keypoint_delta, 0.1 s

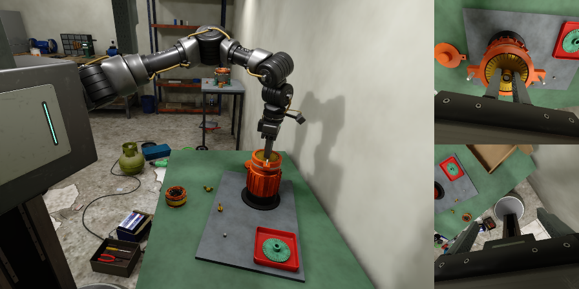R -119 18 217, 0 100 0, -39 0 -92, 110. L 193 383 708, 0 100 0, -37 0 -93, 21. Base. Camera 1372, 2 45 89, 100 -4 0

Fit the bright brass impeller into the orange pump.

R500500500 L500501500507499519492499480
